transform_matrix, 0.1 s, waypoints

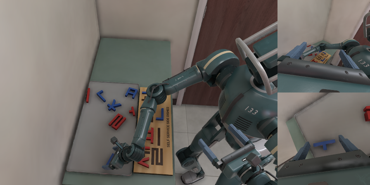R 633 -153 851, 42 -48 -77, -75 -66 0, 96. L 347 124 1290, 5 -100 -7, -100 -5 0, 110. Base. Camera 744 367 1946, -29 -58 -76, -91 42 2
right matrix: 0.510 -0.751 0.419 0.633 -0.580 -0.660 -0.478 -0.153 0.635 0.001 -0.772 0.851; gripper: 0.096
left matrix: 0.000 -0.999 0.047 0.347 -0.070 -0.047 -0.996 0.124 0.998 -0.004 -0.070 1.290; gripper: 0.110
base: 0.000 0.000 0.000

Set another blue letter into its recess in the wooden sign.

right matrix: 0.506 -0.750 0.426 0.636 -0.579 -0.661 -0.477 -0.154 0.639 -0.005 -0.769 0.849
left matrix: 0.000 -0.999 0.046 0.347 -0.070 -0.046 -0.996 0.124 0.998 -0.004 -0.070 1.290
base: -0.001 0.000 0.000
